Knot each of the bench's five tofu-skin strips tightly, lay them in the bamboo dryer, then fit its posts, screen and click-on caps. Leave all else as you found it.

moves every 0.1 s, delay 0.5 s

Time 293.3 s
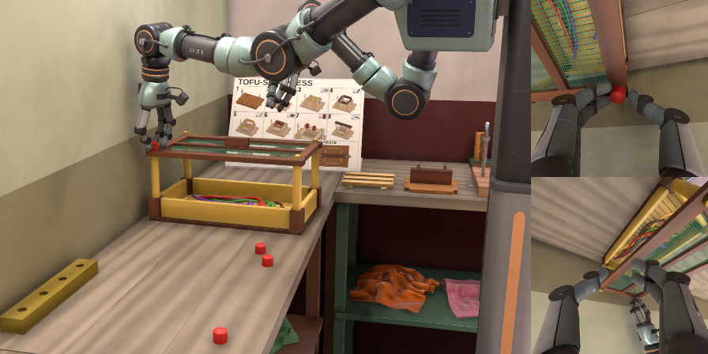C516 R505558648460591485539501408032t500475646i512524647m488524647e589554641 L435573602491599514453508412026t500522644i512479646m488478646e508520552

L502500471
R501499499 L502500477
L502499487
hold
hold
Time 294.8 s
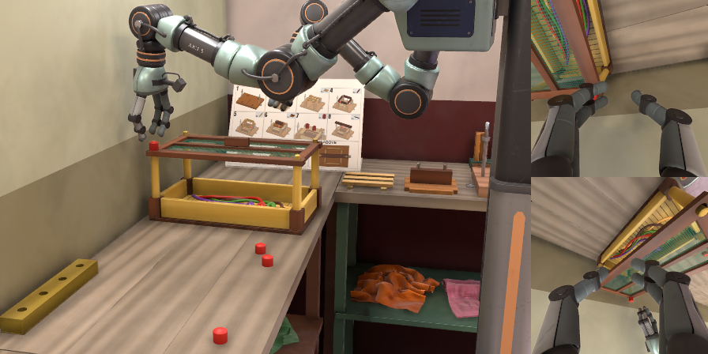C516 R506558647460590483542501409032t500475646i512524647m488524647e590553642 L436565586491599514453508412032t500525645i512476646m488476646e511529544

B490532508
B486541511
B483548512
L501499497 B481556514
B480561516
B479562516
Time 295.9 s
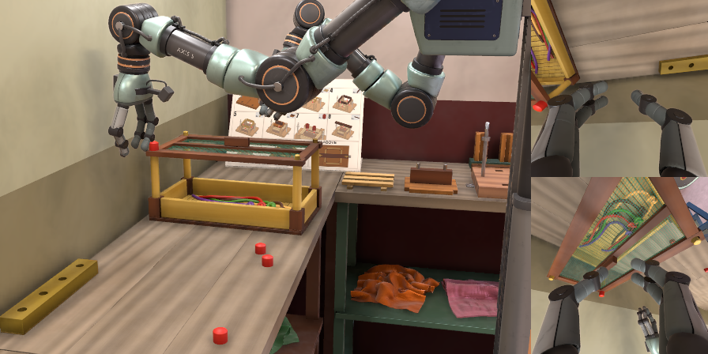C516 R501558610461590481547501412032t500475646i512524647m488524647e585554609 L434565545490599513458508409032t500525645i512476646m488476646e511529507

B485544512
B488536509
B491527507
B495516504
hold
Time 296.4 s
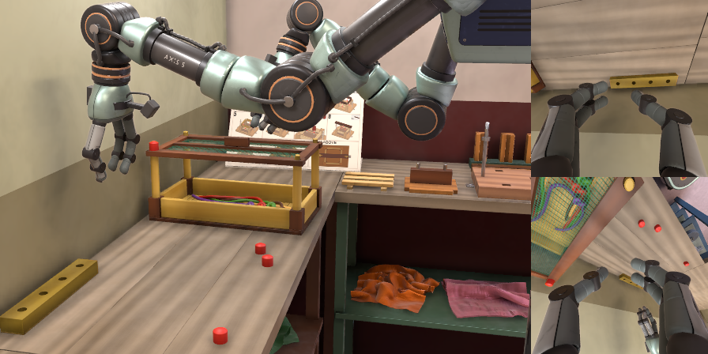C516 R497558568463590479552502415032t500475646i512524647m488524647e582554574 L435565500489599513464508407032t500525645i512476646m488476646e514529467

hold
hold
hold
hold
hold
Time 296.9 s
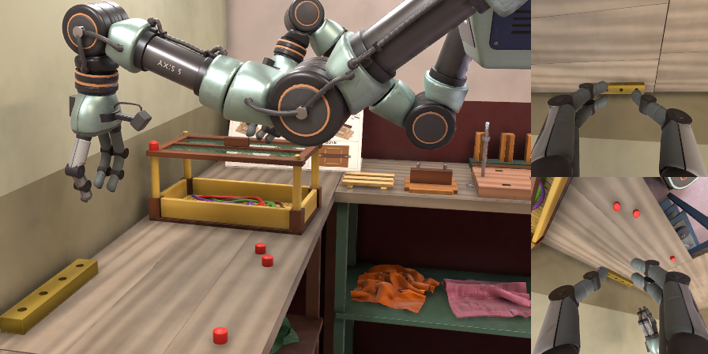C516 R496558546463590478555502417032t500475646i512524647m488524647e581554555 L436565476489599513467508406032t500525645i512476646m488476646e516529446

hold
hold
hold
hold
R501509500501500497500
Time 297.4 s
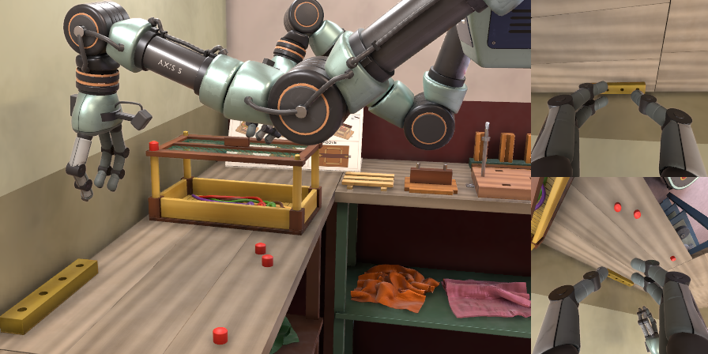C516 R496558548463590477555501417032t500475646i512524647m488524647e581554555 L436565477489599512467508406032t500525645i512476646m488476646e516529447

R501520500502500495500
R500531500502500494500
R500539501503500494500
R501545502503500493500
R501548503502501493500
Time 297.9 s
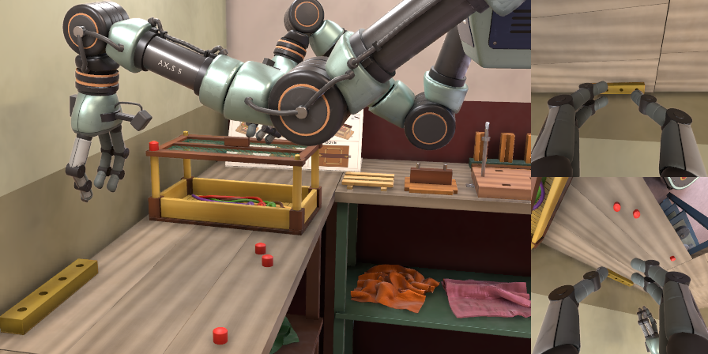C516 R496558547463590477555501417032t500475646i512524647m488524647e581554555 L436565477489599512467508406032t500525645i512476646m488476646e516529447

R501548503502501494500
R501547502503500494500
R501544502503500494500
R500540501502500494500
R500529501502500496500
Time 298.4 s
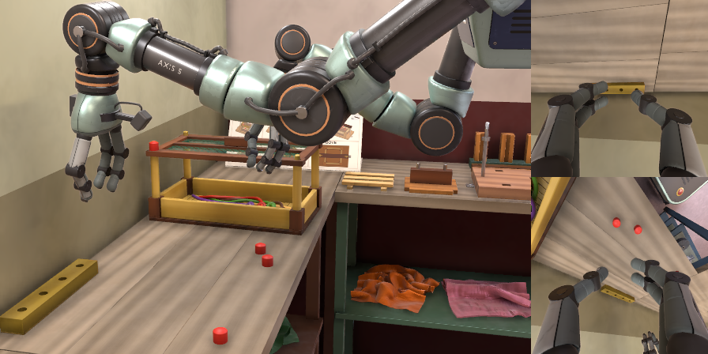C516 R496576548474595481555498417032t500475646i512524647m488524647e582555547 L436565477489599512467508406032t500525645i512476646m488476646e516529447

R501521501502500497500
R501510500
hold
hold
hold
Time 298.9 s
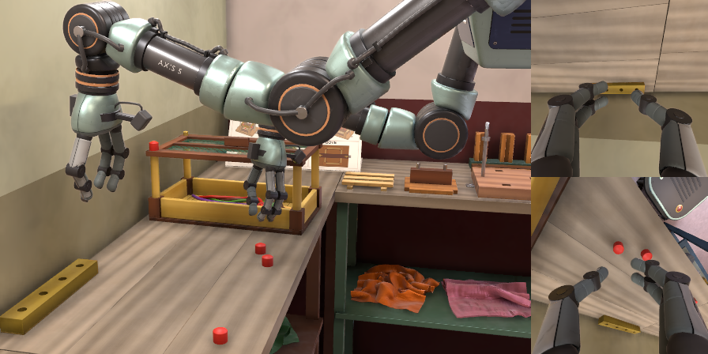C516 R496600550485598485555495416032t500475646i512524647m488524647e582556542 L436565477489599512467508406032t500525645i512476646m488476646e516529447

R501499500
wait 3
R501508499
R501517499
R502522499
R501520500
R501512500
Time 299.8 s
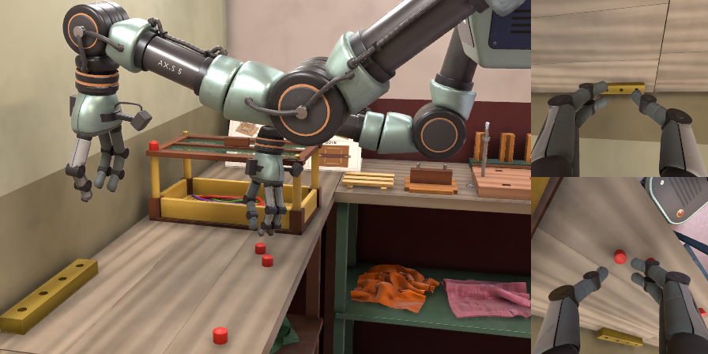C516 R497606550488598486555495416032t500475646i512524647m488524647e581556541 L436565477489599512467508406032t500525645i512476646m488476646e516529447

hold
R501499499
Rt500505500i500496500m500495500
Rt500506500i500495500m500494500
Rt500506500i500495500m500494500
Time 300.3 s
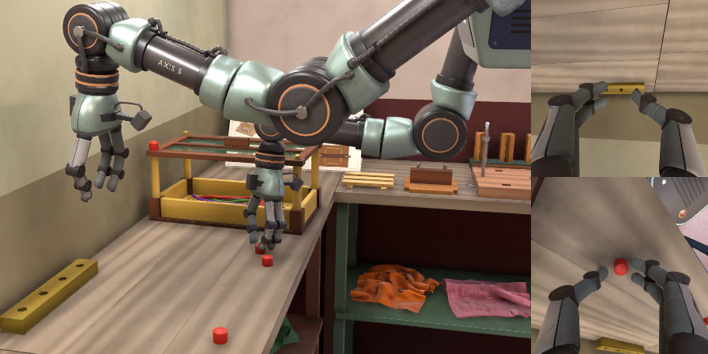C516 R497615550488598486554495416032t500475646i512524647m488524647e582556541 L436565477489599512467508406032t500525645i512476646m488476646e516529447

Rt500506500i500495500m500494500
Rt500506500i500495500m500494500
Rt500506500i500495500m500494500
Rt500501500i500495500m500498500
Rt500508496i500494497m500493497
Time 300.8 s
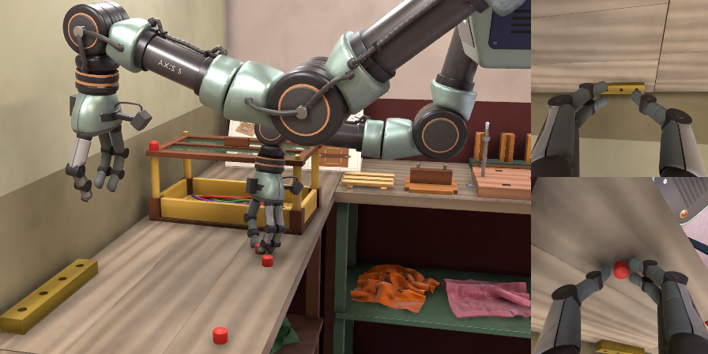C516 R497616550488598486555495416023t500480646i512520647m488520647e582556541 L436565477489599512467508406032t500525645i512476646m488476646e516529447

Rt500524487i500483492m500481491
Rt500536477i500473486m500471485
Rt500538474i500470484m500469483
Rt500536475
hold
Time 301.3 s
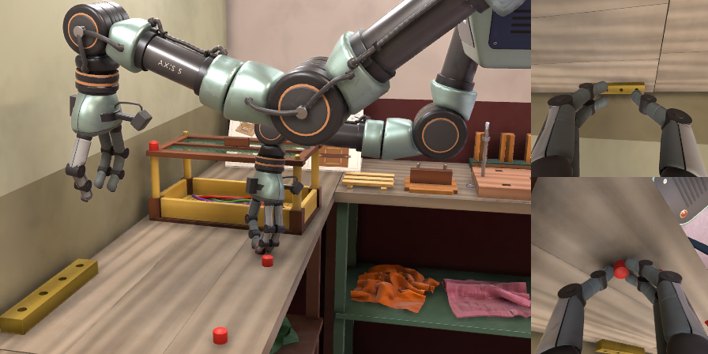C516 R497616550488598486555495416014t500484646i512515647m488515648e582556541 L436565477489599512467508406032t500525645i512476646m488476646e516529447

Rt500535476
hold
hold
R501497500
R501489500
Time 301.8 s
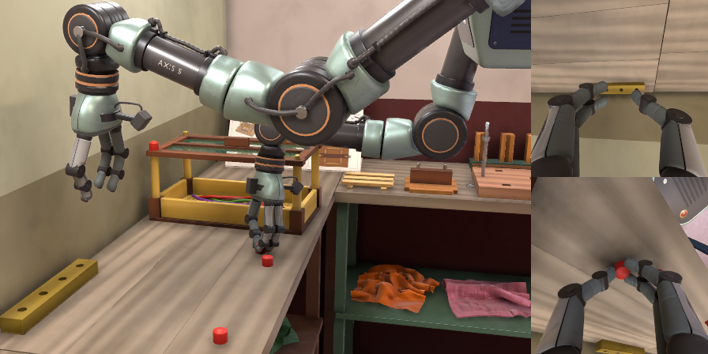C516 R497616550488598486555495416009t500488644i512515646m488513646e582556541 L436565477489599512467508406032t500525645i512476646m488476646e516529447

R501480500
R501475499
R501471499500500499500
R501461499
R500452500499500500500
R500446500499500502500
R502445500498500504500
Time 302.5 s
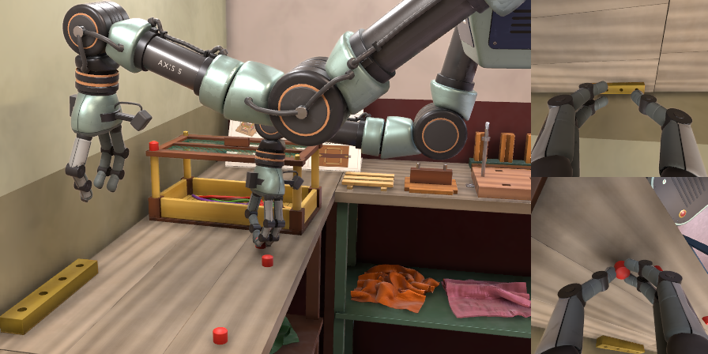C516 R497612550488598486555495416009t500488644i512515646m488513646e582556541 L436565477489599512467508406032t500525645i512476646m488476646e516529447

R503446501497500508500
R505446504496500510500
R513457515496500506500
R520469528497500501500
R527482539499500495500
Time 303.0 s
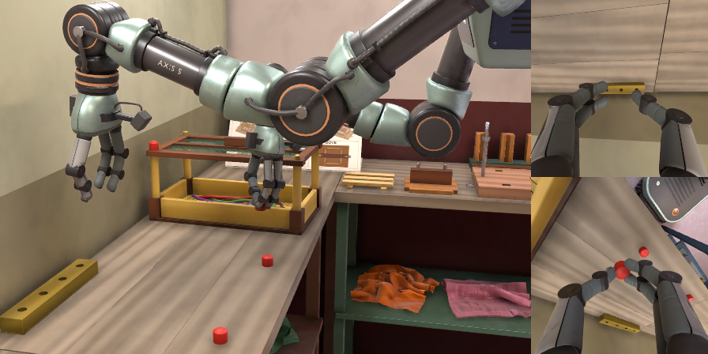C516 R496590550487598486554495416009t500488644i512515646m488513646e579555543 L436565477489599512467508406032t500525645i512476646m488476646e516529447

R530493543501499491500
R529499542503500490500
R527499537504500491500
R522499529503500493500t500534477i500469483
R516499520
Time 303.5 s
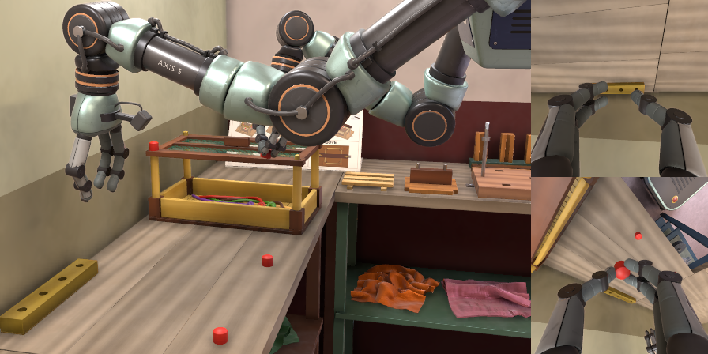C516 R501566556477595481555496416009t500488644i512515646m488513646e583551563 L436565477489599512467508406032t500525645i512476646m488476646e516529447

R508499510
R504499503
hold
hold
hold
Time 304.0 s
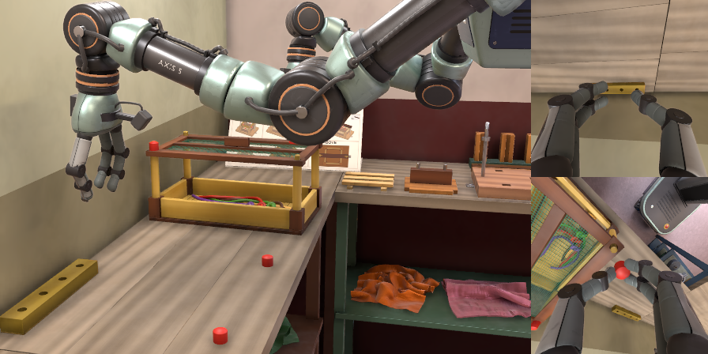C516 R515565577491598485554492416009t500488644i512515646m488513646e594537589 L436565477489599512467508406032t500525645i512476646m488476646e516529447

hold
R499505498
R498512498
R499514498
R500513498
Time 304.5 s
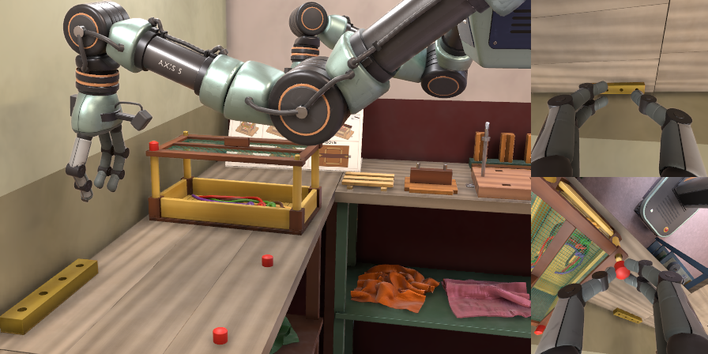C516 R517565580492599485554492416009t500488644i512515646m488513646e597533594 L436565477489599512467508406032t500525645i512476646m488476646e516529447

R500511498
R501510499
R501510499
R501509499
hold
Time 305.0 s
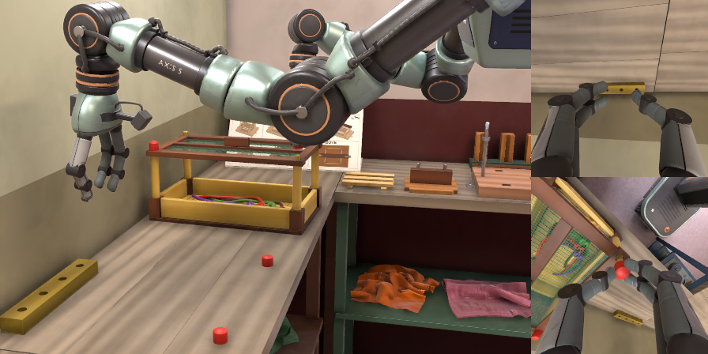C516 R516569580492599485554491416009t500488644i512515646m488513646e596536591 L436565477489599512467508406032t500525645i512476646m488476646e516529447

R501504499
hold
hold
R501511501
R502517502t500534479m500469483
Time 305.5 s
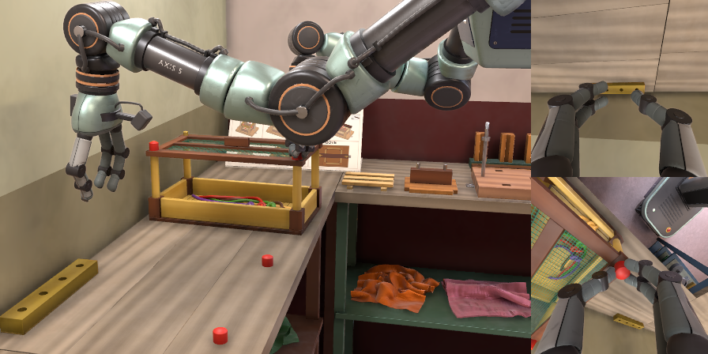C516 R516574580492599485554492416009t500488644i512515646m488513646e597538588 L436565477489599512467508406032t500525645i512476646m488476646e516529447

R503516501t500535476i500470484
hold
R501508501
R501502500
R501501500
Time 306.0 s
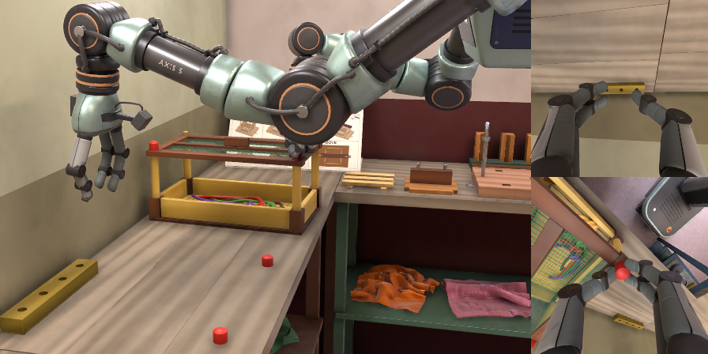C516 R515575580491598485554492416009t500488644i512515645m488514646e597539587 L437565477489599512467508406032t500525645i512476646m488476646e516529447

R502501499
hold
hold
hold
Rt500527484i500476490m500476489 L505508496500505500500
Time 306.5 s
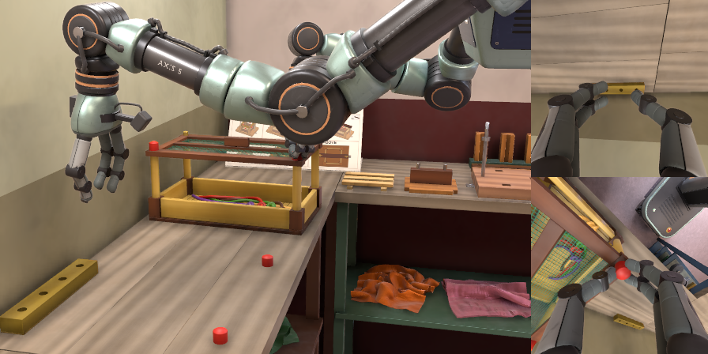C516 R515575580492599485554492416009t500489643i512515645m488514646e597539587 L436565477489599512467508406032t500525645i512476646m488476646e516528446

Rt500510496i500492497m500491497 L510518492500509501500
Rt500499500i500501500m500501500 L515528487500511501500
R501500499t500498500i500502500m500502500 L519534484500511501500
R501493499t500497500i500503500m500503500 L521539482500511501500
R501484499t500497500i500504500m500503500 L522542481500511501500
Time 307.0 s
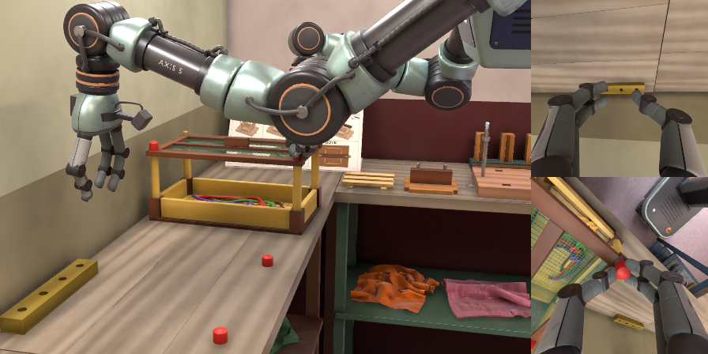C516 R516575580492599485554492416009t500489643i512515645m488514646e597538587 L436565477489599512466508406032t500525645i512476646m488476646e516529447

R501473499t500491500i500507500m500508499 L521539482500511501500
R501469498t500491501i500505501m500507500 L521538482499511501500
R500479492500500501500i500503501m500505500 L517530486500511502500
R498492486499500502500 L512521490500510501500
R496499479498500503500 L507512493500507501500
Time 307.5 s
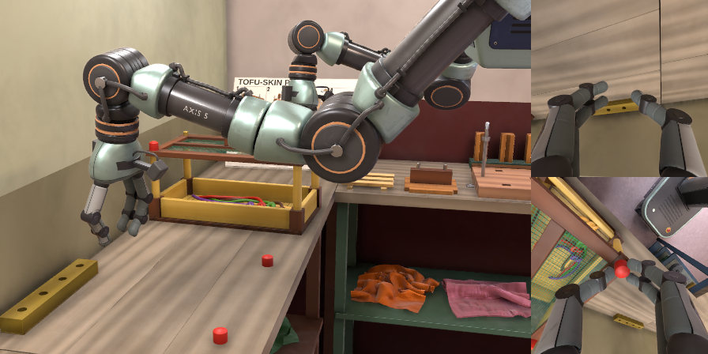C516 R516573580492599485554492416016t500485644i512519646m488517647e597538588 L445582470490598514448507415032t500525645i512476646m488476646e526539442

R495500477498500503500
R496499478498500503500 L501500499500500500500
R498499482
R500499490499500501500
R500499496
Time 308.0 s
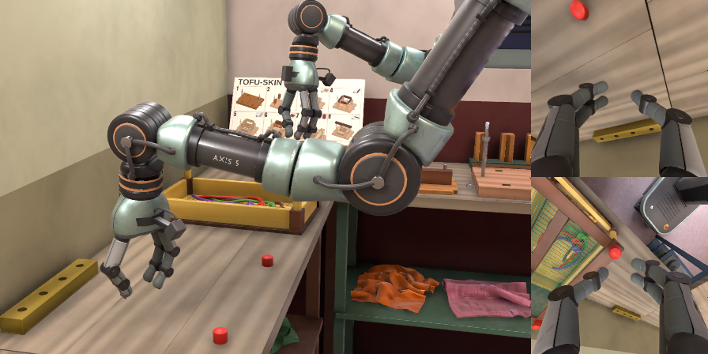C516 R515563576490598484554492416031t500476645i512524647m488524646e594536591 L454599463491598515432505427032t500525645i512476646m488476646e536548435

hold
hold
B499500500
B491499500
B476498500
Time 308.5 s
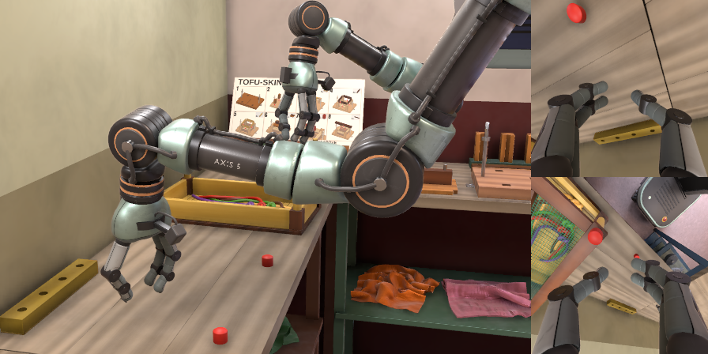C516 R513563567486597482554492416031t500476645i512524647m488524646e592542583 L454599463491598516432505427032t500525645i512476646m488476646e537548435

B460496501
B450495501
B448494500
B455495500
R496501500500500500500 B469497500
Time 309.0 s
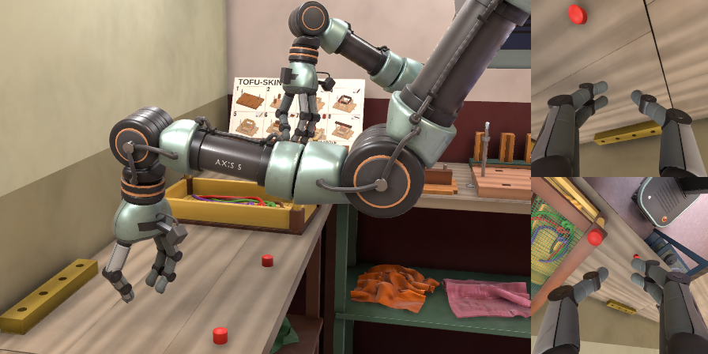C516 R514564567487597481554491416031t500476645i512524647m488524646e593542583 L455600463491598515432505427032t500525645i512476646m488476646e538548434

B486499500
hold
hold
hold
hold
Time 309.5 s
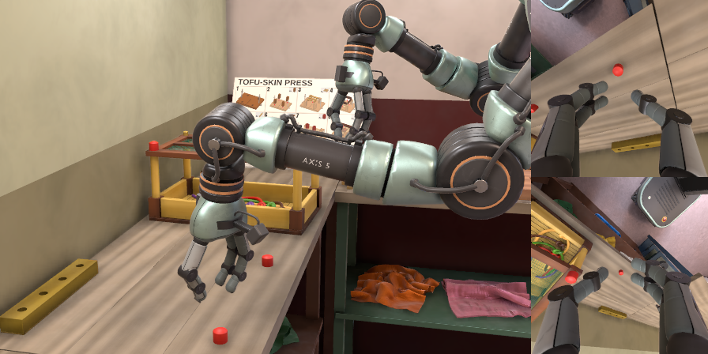C516 R542563564486597482555492417031t500476645i512524647m488524646e617542581 L483598460490598516432505427032t500525645i512476646m488476646e562548432

R507497499
L504497499
hold
hold
hold
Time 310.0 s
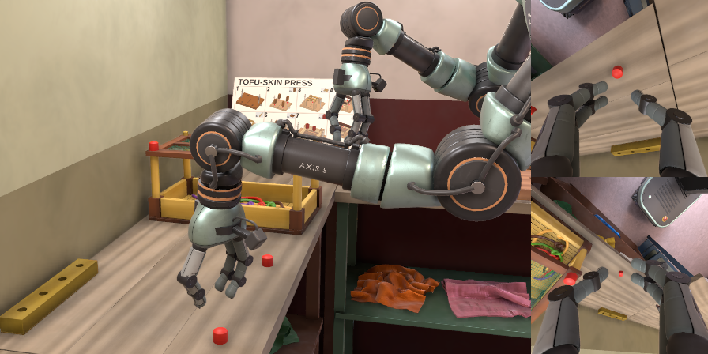C516 R540564564487597481554491417031t500476645i512524647m488524646e620542579 L481600460491598515432505427032t500525645i512476646m488476646e565548431

hold
L502506499
L502514499
L501517499
L500515499
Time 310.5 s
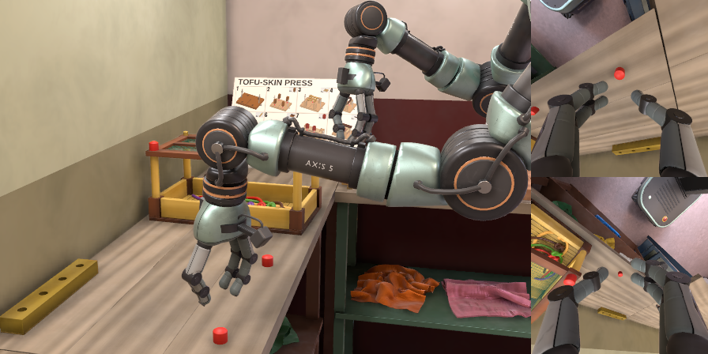C516 R541564564486597482555492417031t500476645i512524647m488524646e620542580 L482599460491598516432505427032t500525645i512476646m488476646e565548431

L500508499
L501502499
hold
hold
hold
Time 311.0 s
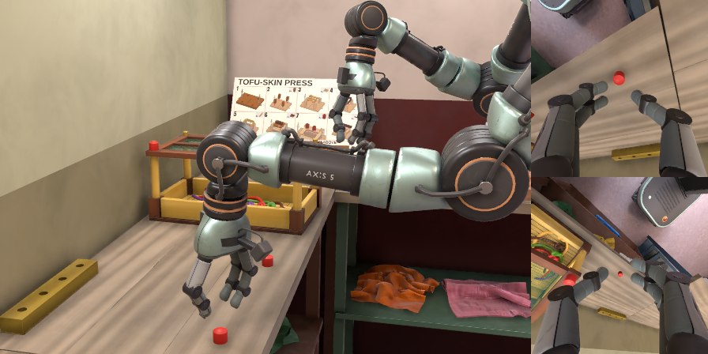C516 R541564564486597482555492417031t500476645i512524647m488524646e621542580 L483605460491598516432505427032t500525645i512476646m488476646e565548431

hold
R494506494500498501500 L501508500
R486515489500495502500 L502517501
R477523482500494502500 L502522500
R470528478501495502500 L501520499t500497500i500504500m500503500
R467531476502495500500 L500512499t500496500m500504500
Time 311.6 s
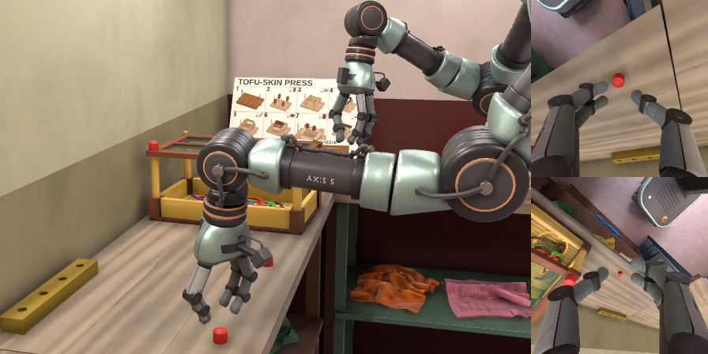C516 R541564564486597482555492417031t500476645i512524647m488524646e621542580 L483606459491598516432505427032t500525645i512476646m488476646e565548431

R466533475503494498500 Li500505500
R467534474503494498500 Lt500496500i500505500m500504500
R467534474502495499500 Lt500496500i500505500m500504500
R467534475502495500500 Li500505500m500504500
R467533476502495500500 Lt500496500i500505500m500504500
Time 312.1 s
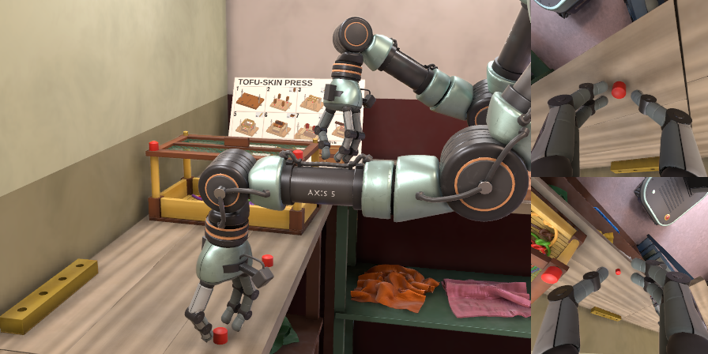C516 R532573558485597480561493421031t500476645i512524647m488524646e612551563 L483615460491598515432505427031t500525645i512477646m488477646e565548431

R468532477502495500500 Lt500496500i500505500m500504500
R470529479501495500500 L501498500i500505500m500504500
R477522484501496501500 L501490500t500501500i500501500m500499500
R486514489 L501482500t500486494i500511495m500510496
R494507495500499501500 L502485500t500471484i500522489m500521490
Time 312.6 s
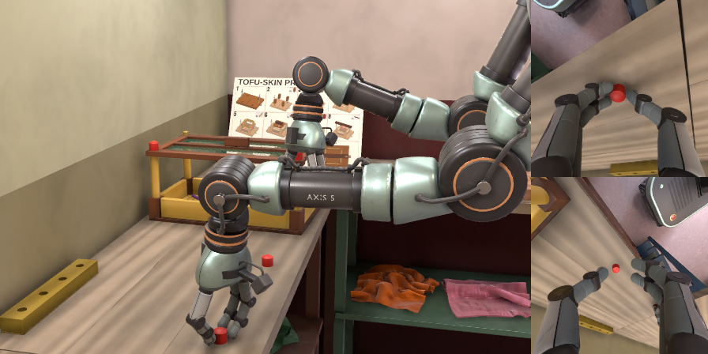C516 R514592544491598482568494427031t500476645i512524647m488524646e596552538 L483616460491598516432505427018t500518645i512484646m488483646e565548431

L502493500t500462475i500530483m500529484
R501499500 Lt500465477
Li500530483m500529484
hold
Lt500469480i500529484m500528486
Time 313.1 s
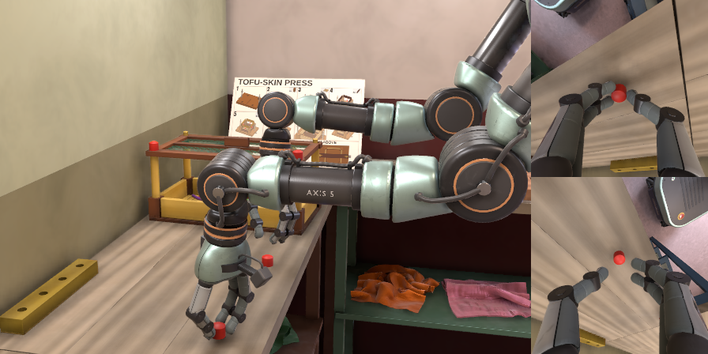C516 R500606534493598484574495433031t500476645i512524647m488524646e584547531 L483612460491598516432505427013t500517645i512487647m488485646e566548431

Lt500473485i500525488m500524489
Lt500476487i500522489m500521490
hold
hold
R501499501
hold
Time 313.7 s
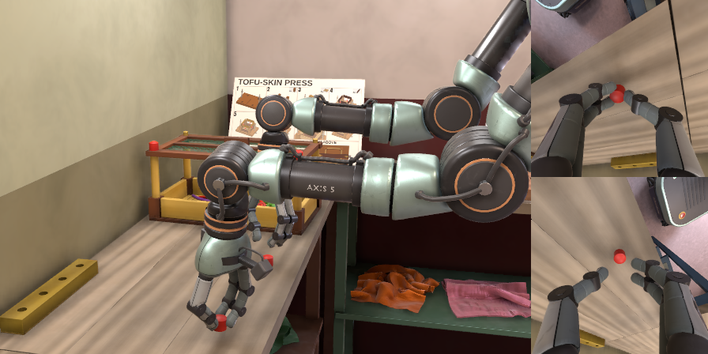C516 R500606534492598483574495433031t500476645i512524647m488524646e583546531 L483611460491598516432505427009t500513644i512488646m488486646e566548431

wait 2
R501508500
R501517500
R501522500
R501520501
R501512501
hold
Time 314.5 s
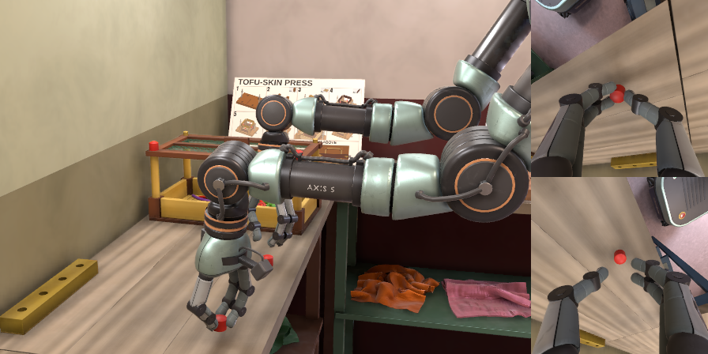C516 R500606534492598483574495433031t500476645i512524647m488524646e584546531 L483611460491598516432505427009t500513644i512488646m488486646e566548431

hold
Rt500503501i500495500m500496500
R502499499t500504501m500495500
Rt500504500i500495500
Rt500505500i500495500m500495500
